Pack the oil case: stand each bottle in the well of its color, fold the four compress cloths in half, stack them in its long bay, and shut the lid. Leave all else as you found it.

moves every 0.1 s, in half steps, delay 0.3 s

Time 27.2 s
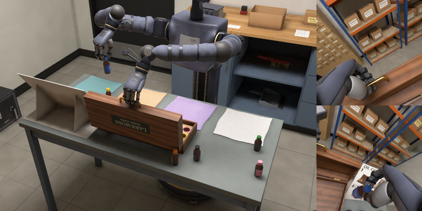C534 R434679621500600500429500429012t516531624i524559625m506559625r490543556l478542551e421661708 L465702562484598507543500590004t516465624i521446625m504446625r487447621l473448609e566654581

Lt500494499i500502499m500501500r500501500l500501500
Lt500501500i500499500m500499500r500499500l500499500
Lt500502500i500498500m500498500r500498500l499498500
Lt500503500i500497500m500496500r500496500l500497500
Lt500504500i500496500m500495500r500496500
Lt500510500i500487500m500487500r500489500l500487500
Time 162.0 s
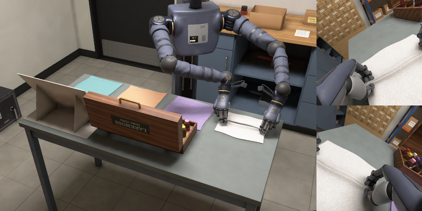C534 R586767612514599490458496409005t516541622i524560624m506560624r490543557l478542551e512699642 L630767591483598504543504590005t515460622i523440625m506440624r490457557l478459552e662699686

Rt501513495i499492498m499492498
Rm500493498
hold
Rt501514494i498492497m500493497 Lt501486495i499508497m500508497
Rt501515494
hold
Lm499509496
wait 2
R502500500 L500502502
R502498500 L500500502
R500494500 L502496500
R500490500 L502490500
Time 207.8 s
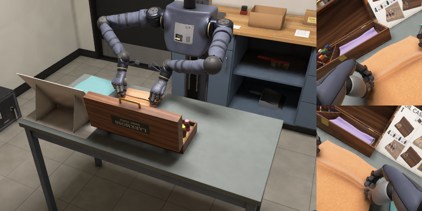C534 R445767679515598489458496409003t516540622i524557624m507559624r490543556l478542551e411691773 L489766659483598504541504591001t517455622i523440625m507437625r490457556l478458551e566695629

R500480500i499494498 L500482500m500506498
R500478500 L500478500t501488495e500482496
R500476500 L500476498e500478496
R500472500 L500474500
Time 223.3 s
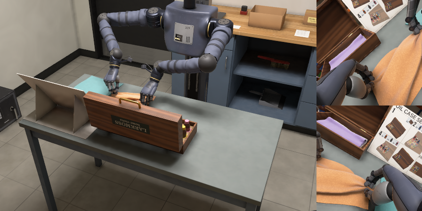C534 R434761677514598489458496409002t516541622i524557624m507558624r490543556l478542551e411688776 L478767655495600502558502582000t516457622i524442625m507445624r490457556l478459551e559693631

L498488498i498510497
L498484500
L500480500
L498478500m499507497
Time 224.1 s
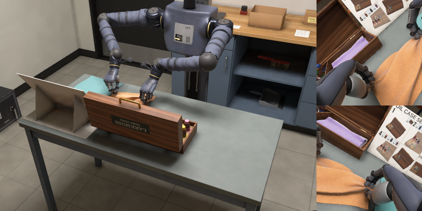C534 R434761677514598489458496409002t516541622i524557624m507558624r490543556l478542551e411688776 L478762655495600502558502582000t516457622i524443625m506445624r490457556l478459551e560691631

L495472490e504482496
L491474485e504482496
L489480479e502486498
L488486475e502488498
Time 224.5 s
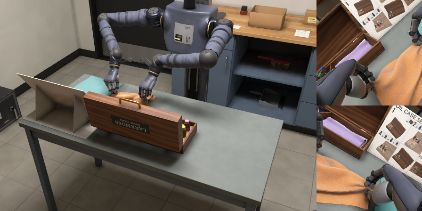C534 R434761677514598489458496409002t516541622i524557624m507558624r490543556l478542551e411688776 L477756653495600502558502582000t516458622i524443625m505446624r490457556l478459551e560686630

L488492473
L488498473
L490506475
L490512475
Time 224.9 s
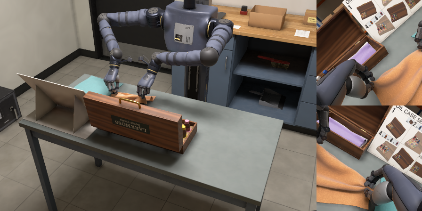C534 R434761677514598489458496409002t516541622i524557624m507558624r490543556l478542551e411688776 L475751649495600502558501581000t516458622i524444625m505446624r490457556l478459551e560683629

L491520481
L495526488
L498528494
L500528498
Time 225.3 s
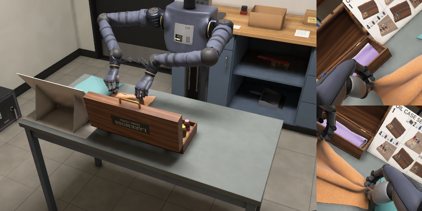C534 R434761677514598489458496409002t516541622i524558624m507558624r490543556l478542551e411688776 L472752644495600502558501581000t516458622i524444625m505446624r490457556l478459551e561684629

L502526500
L502524502e498508502
L502518502
L500512502
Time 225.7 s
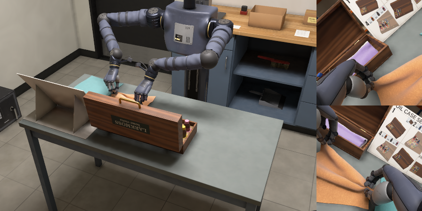C534 R434761677514598489458496409002t516541622i524558624m507558624r490543556l478542551e411688776 L472758642495600502558501581000t516458622i524444625m505446624r490457556l478459551e560687630

L500510502
L500506500
hold
L502502500
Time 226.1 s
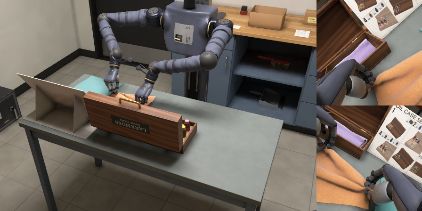C534 R434761677514598489458496409002t516541622i524558624m507558624r490543556l478542551e411688776 L472762642495600502558502582000t516458622i524444625m505446624r490457556l478459551e560689630

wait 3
Lt501492497i498505498m501502498r500501502l500500501
Lt500505500i499496499m501494500r500501504l501502505
Lt499514502i499491500m501489501r500502508
Lt499516502i500491500m500489501l501502506
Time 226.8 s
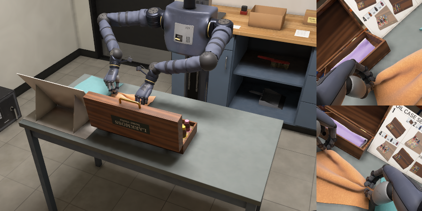C534 R434761677514598489458496409002t516541622i524558624m507558624r490543556l478542551e411688776 L472763642495600502558502581000t516458622i524444625m505446624r490457556l478459551e560690630

Lt499513502i500493501
Lt500505500r500500502l500500503
Lt500501500r500500502
hold
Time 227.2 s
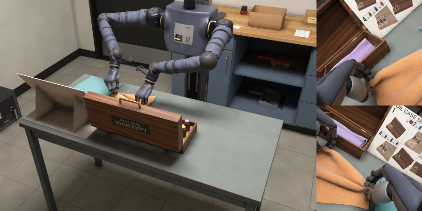C534 R434761677514598489458496409002t516541622i524558624m507558624r490543556l478542551e411688776 L472763642495600502558502581020t515470624i524435625m506435625r490460564l479461557e560690630

Li500501500
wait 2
L500496500
L500494502
L500488502
L502484502
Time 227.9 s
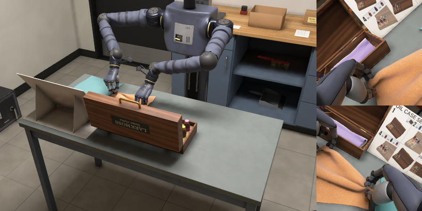C534 R434761677514598489458496409002t516541622i524558624m507558624r490543556l478542551e411688776 L472763642495600502558502581024t515473624i523434625m506433625r490460566l479461559e560690630

L502476502
L502472504500498500500t500504500i500495500m500496500
L505470510500496502500t500513500i500487500m500487500
L509474519502494502500t500518500i500481500m500482500
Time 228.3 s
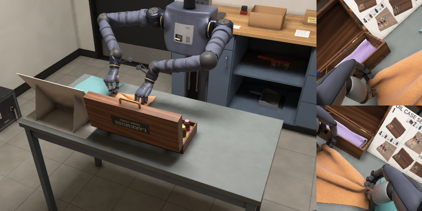C534 R434761677514598489458496409002t516541622i524558624m507558624r490543556l478542551e411688776 L472761643495600502558502581024t515473624i523434625m506433625r490460566l479461559e560689630

L512482525502490504500e498490500
L514490531502486506500
L514496531502486506500i500498500
L512498529502486504500
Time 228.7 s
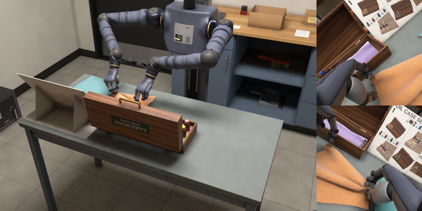C534 R434761677514598489458496409002t516541622i524558624m507558624r490543556l478542551e411688776 L473755645494600502556502583046t515484624i523422626m506422625r490460566l479461559e561686630

L510500523502488504500
L509500519502492504500
L505500512500494502500
L503500508
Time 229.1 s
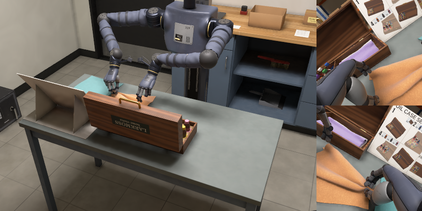C534 R434761677514598489458496409002t516541622i524558624m507558624r490543556l478542551e411688776 L476753651489599502547503588062t515492624i523415626m506415625r490460566l479461559e559687630

hold
hold
hold
hold
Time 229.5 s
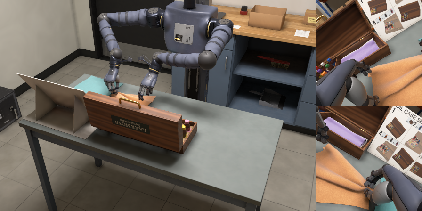C534 R434761677514598489458496409002t516541622i524558624m507558624r490543556l478542551e411688776 L477753654487599502542504590062t515492624i523415626m506415625r490460566l479461559e558689631

L500500500
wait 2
L500502500t500495500i500504500m500505500
L500506498502500502500t500494500
L498510496502502502500i500504500m500505500
L496516494502502502500t500495500i500505500m500505500
L496522496502504504500t500501500i500501500m501500500
L496524494504504504500t500495500i500503500m500502500r500500499e508510499
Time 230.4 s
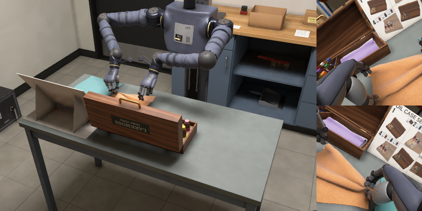C534 R434761677514598489458496409002t516541622i524558624m507558624r490543556l478542551e411688776 L477754654487599502543504590055t515488624i523417626m506418625r490460566l479461559e559689631

L496524494502502504500t500498500i500502500r500501500e506508498
L498526496502502504500t500494500i500504500m500504500r500500499
L498524498t500501500i500501500m500501500r500500501
L498520498t500501500
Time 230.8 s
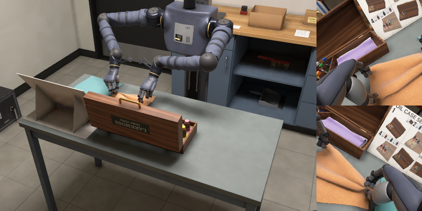C534 R434761677514598489458496409002t516541622i524558624m507558624r490543556l478542551e411688776 L476758653485599504545503589050t515485624i523421626m507421625r490460566l479461559e560691630

L500518500
L500516500
L500512500
L500510500
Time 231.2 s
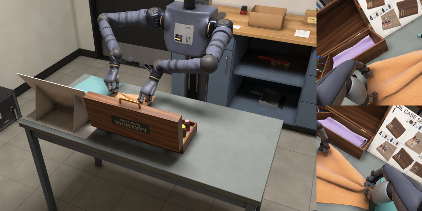C534 R434761677514598489458496409002t516541622i524558624m507558624r490543556l478542551e411688776 L475763652483598505545503589045t515483624i523423626m506423625r490460566l479461559e561694631

L500508500
hold
hold
L500504500
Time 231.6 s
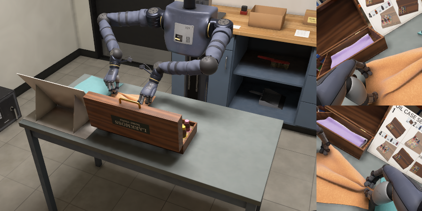C534 R434761677514598489458496409002t516541622i524558624m507558624r490543556l478542551e411688776 L475766652483598505545503589045t515483624i523423626m506423625r490460566l479461559e561696631

Lt500498500i500503500m500503500
Lt500493499i500504499r500500499l500500499
Lt501485498i500508499m500507499r500500497l500500497
Lt501479496i499509498m500509498
Lt501482496i499508499m500509498r500500497l501499497
Lt501488497i499507499m500508498r500500497l501499498
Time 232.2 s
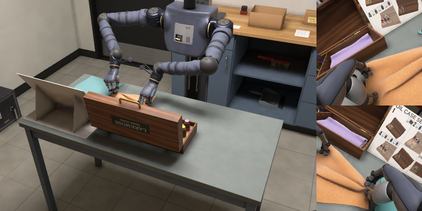C534 R434761677514598489458496409002t516541622i524558624m507558624r490543556l478542551e411688776 L475767652483598505545503589043t515483624i523425625m506424625r490460566l479461559e561697631

Lt500496500i500504500r500500497l501499498
Lt500500501m500504500r500500497l500500498
Lt500500501i500502500m500503500r500500497l500500498
Lt500499500i500502500m500503500l500500498
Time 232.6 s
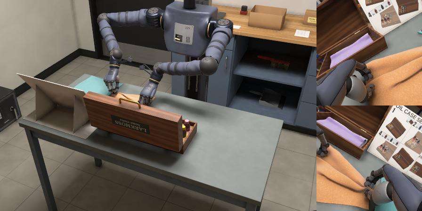C534 R434761677514598489458496409002t516541622i524558624m507558624r490543556l478542551e411688776 L475767652483598505545503589014t516462620i523435624m506432623r490460562l479460556e561697631

Lt500497500i500503500m499504500r500499498l500499498
Lt500492498i500505499m499506499
Lt500492498i500506499m500506499r499499498l500499499
Lt501491497i500506499m500507499l500499499
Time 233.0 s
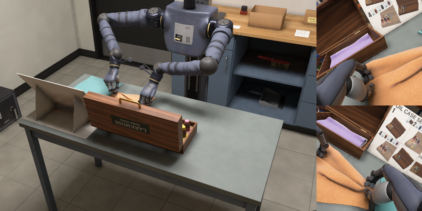C534 R434761677514598489458496409002t516541622i524558624m507558624r490543556l478542551e411688776 L475767652483598505545503589010t516462621i523438624m507436623r490460559l479460553e561697631

Lt501491497i499506499m500506499r499499499
Lt501490496i499507498
Lt501489496m500505498r500498499
Lt501488496i499507498
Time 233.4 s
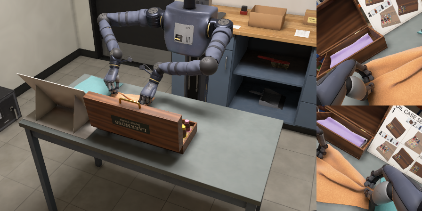C534 R434761677514598489458496409002t516541622i524558624m507558624r490543556l478542551e411688776 L475767653483598505545503589003t516459621i523441624m506441623r490459557l478458552e561697631

Lm500505498
hold
Lt501487495i499508497m499506498
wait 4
L500500500
L500498500
R500500500500502500500 L500494500
L500492498500502500500
L500490500
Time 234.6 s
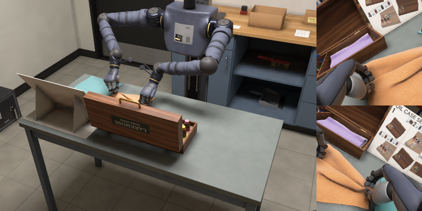C534 R434761677514598489458496409002t516541622i524558624m507558624r490543556l478542551e411688776 L475767653483598505545503589002t516459622i523442624m506443624r490457556l478458551e561697631

R502500500500502500500 L502488500
L502486500500502500500e500488498
R500498500500502500500 L500486500e498484498
R500496500500504500500 L500488500500502500500
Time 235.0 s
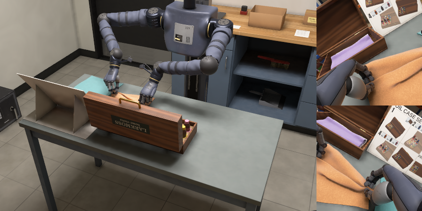C534 R434761677514598489457496410002t516541622i524558624m507558624r490543556l478542551e411688776 L475765652483598505546503589001t516459622i523442624m506443624r490457556l478458551e561696631

R500492500 L500488500
R500490500502504500500 L500486500500502500500
R500490498 L500486500
R502490498500504500500 L500486500
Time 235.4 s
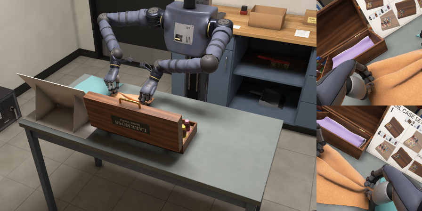C534 R434761677514598489455496411002t516541622i524558624m507558624r490543556l478542551e411688776 L475763653483598505547503588001t516459622i523442624m506443624r490457556l478458551e561693630

R500490500 L500486502500502500500
R500490500500504500500 L500486502
R500490500 L500486500500502500500
R500490500500502500500 L502488500
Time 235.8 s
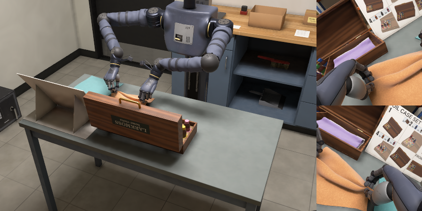C534 R434758677514598489452497412002t516541622i524557624m507558624r490543556l478542551e411687776 L475760652483598506548503588001t516459622i523442624m506443624r490457556l478458551e562692630

R500490500500502500500 L502488500500502500500
R500492500 L500490500
R500496500 L500492500
R500498500
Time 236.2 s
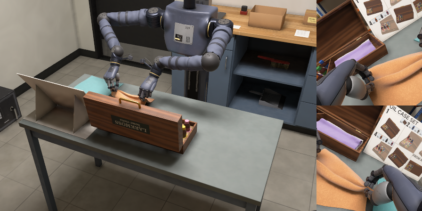C534 R434756677513598489451497413002t516541622i524557624m507558624r490543556l478542551e411687776 L476757653483598506549503587001t516459622i523442624m506443624r490457556l478458551e562690629

L500498500
hold
hold
R500498500 L500498500
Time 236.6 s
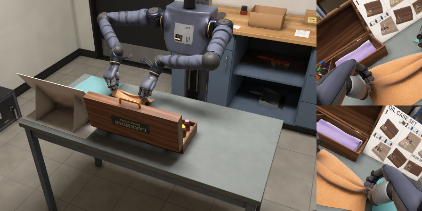C534 R434755677513598489450497413002t516541622i524557624m507558624r490543556l478542551e411687777 L476755653483598506550503587001t516459622i523442624m506443624r490457556l478458551e563689629

R500496500 L500496500
R500492500 L500494500
R500490500 L502492500
R500488500 L502488500
R500488500 L500486500
R502484500 L500484500e500486498
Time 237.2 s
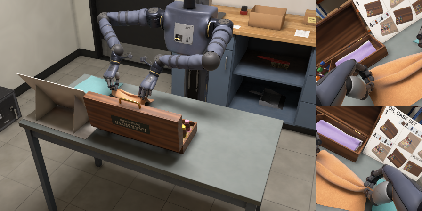C534 R434754677513598489450497413002t516541622i524557624m507558624r490543556l478542551e411686777 L475754653483598506550503587001t516459622i523442624m506443624r490457556l478458551e563689629

R502480498 L502482500e500482498
R500478498 L502478500
R500476500 L502476500500498500500
R502476500 L502476500
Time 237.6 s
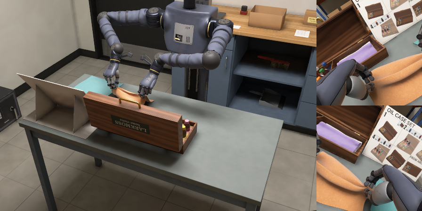C534 R434752677513598489450497413002t516541622i524557624m507558624r490543556l478542551e411686777 L476752653483598506550503587001t516459622i523442624m506443624r490457556l478458551e563687629

R502476498500498498500 L502476500
R500476498 L502476500
R502476496 L504476498
R504476496500498500500 L506474498500498500500
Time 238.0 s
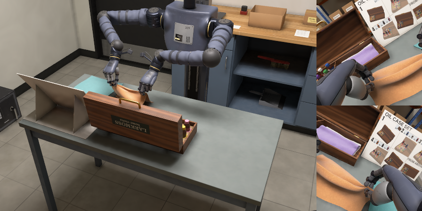C534 R434747677513598488450497413002t516541622i524557624m507558624r490543556l478542551e411684778 L476747653483598506549503587001t516459622i523442624m506443624r490457556l478458551e563684628

R506476494 L508476497
R509478493500498500500 L508478497500498500500
R511478491500496500500e497488486 L510480495500496500500e510482499
R511480489 L513480493
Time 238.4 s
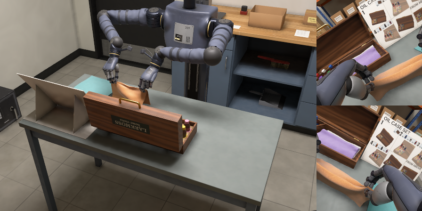C534 R434742676514598489451497413002t516541622i524557624m507558624r490543556l478542551e411683778 L477741652483598506549503587001t516459622i523442624m506443624r490457556l478458551e564681628

R513480487500498500500 L515482491500498500500
R515482487500496500500 L517482491500496500500
R513484487 L517484491
R513486487500498500500 L517484493500496500500
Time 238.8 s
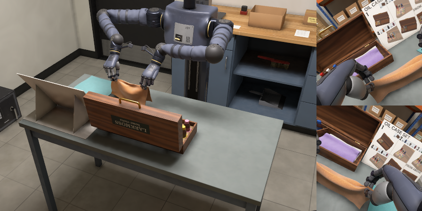C534 R436737674514598489453497412002t516541622i524557624m507558624r490543556l478542551e410681776 L479737651483598505547503588001t516459622i523442624m506443624r490457556l478458551e566678627

R513484487500496500500 L515486493
R511486487 L513486493500498500500
R509488491500498500500 L513488493500498500500
R509492493500498500500 L510490495500498500500
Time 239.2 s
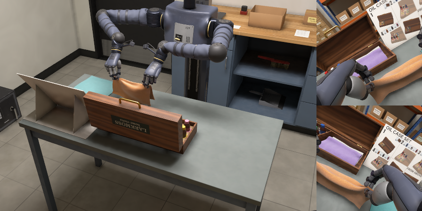C534 R439734671515598489455497411002t516541622i524558624m507558624r490543556l478542551e410680772 L482733650483598505544503590001t516459622i523442624m506443624r490457556l478458551e570676626

R506492494 L508492497
R504494494 L504494498500498500500
L502498498
L502500498
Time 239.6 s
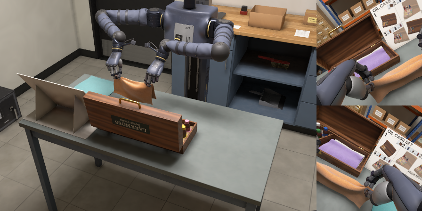C534 R441731669515598490457497410002t516541622i524558624m507558624r490543556l478542551e409680769 L485731648483598505543503590001t516459622i523442624m506443624r490457556l478458551e573675626

R500498500
hold
hold
hold
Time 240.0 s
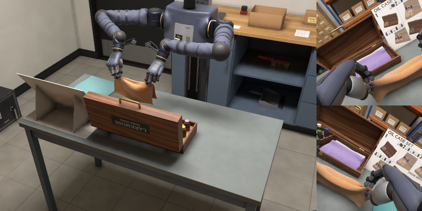C534 R442730668515598490457497410002t516541622i524558624m507558624r490543556l478542551e409680768 L486730648482598504542503591001t516459622i523442624m506443624r490457556l478458551e573675626

hold
hold
hold
hold
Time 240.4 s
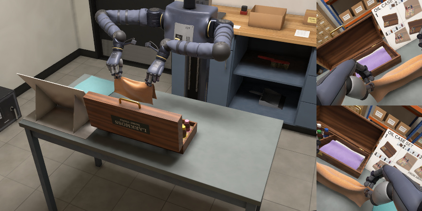C534 R442730668515598489457497410002t516541622i524558624m507558624r490543556l478542551e409679768 L486730648483598504542503591001t516459622i523442624m506443624r490457556l478458551e574675626

hold
hold
hold
R502500500 L502498500
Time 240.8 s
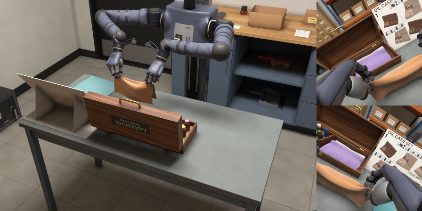C534 R442730668515598489457497410002t516541622i524558624m507558624r490543556l478542551e409679768 L486730648483598504542503591001t516459622i523442624m506443624r490457556l478458551e574675626

R504500498 L504498498
R506500496 L508500497
R508500495 L510500495
R513500493 L513500493
R517500493 L515500491e514492499
R519498491 L517500489
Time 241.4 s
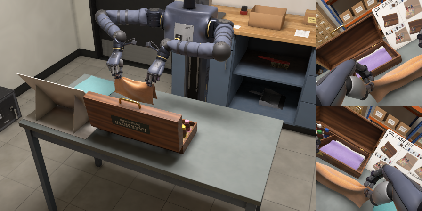C534 R443730668515598489457497410002t516541622i524558624m507558624r490543556l478542551e409680768 L487730647483598504542503591001t516459622i523442624m506443624r490457556l478458551e575675625

R521498489 L519500489
R523500488 L523500488
R525500486 L527500486
R529500482 L529500484
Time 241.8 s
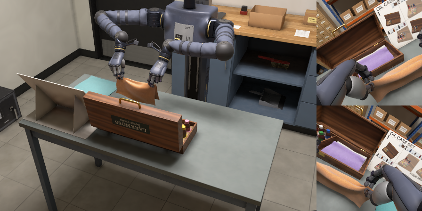C534 R446730666515598489457497410002t516541622i524558624m507558624r490543556l478542551e409680764 L490730645483598504542504591001t516459622i523442624m506443624r490457556l478458551e578674625

R531500480 L531500482
R530502478 L532500476
R528502472 L530502472
R524504466 L523504466
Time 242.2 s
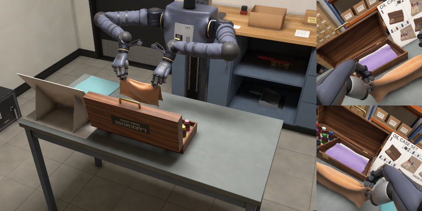C534 R451730663515598489457497410002t516541622i524558624m507558624r490543556l478542551e409680758 L495730642482598504542504591001t516459622i523442624m506443624r490457556l478458551e585674624

R517506461 L515506461e530496502
R505508460 L505508458
R495510462 L495510460
R487510463 L489510463
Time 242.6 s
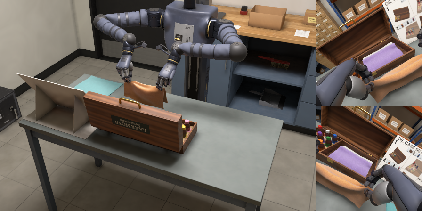C534 R457731657515598490457497410002t516541622i524558624m507558624r490543556l478542551e410681748 L501731636482598505542503590001t516459622i523442624m506443624r490457556l478458551e594675624

R482510465 L484510465
R484510467 L482510467500500500500
R484510467500500500500 L484510467
R486510469 L486510469
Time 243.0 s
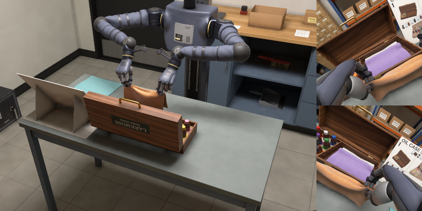C534 R457733648515598490457497410002t516541622i524558624m507558624r490543556l478542551e412682741 L501733628483598505542503591001t516459622i523442624m506443624r490457556l478458551e597675624

R486510471e505498482 L486510471
R488510471500500500500 L486510471502500500500
R486508471502500500500e503500486 L488510473e488498499
R486510473e507504480 L488510473
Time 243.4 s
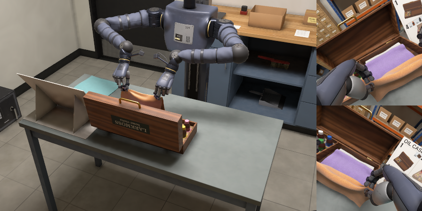C534 R453735641515598490457497410002t516541622i524558624m507558624r490543556l478542551e413683737 L497735621483598505542503590001t516459622i523442624m506443624r490457556l478458551e595677624

R486510473e507502480 L486508471500500500500
R486512473500500500500 L488512471
R488512471 L488512473502500498500
R488512471502500498500 L488512473
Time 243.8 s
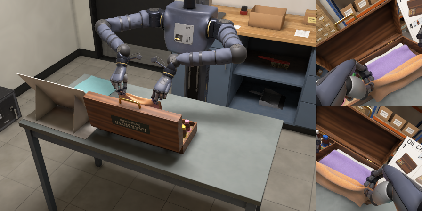C534 R450737635515598491457499410002t516541622i524557624m507558624r490543556l478542551e414683733 L494737614483598506543502590001t516459622i523442624m506443624r490457556l478458551e593677624

R488512473 L486512471
R486512473 L488514471
R488514473 L488514473
R488514473500500500500 L488514475500498500500
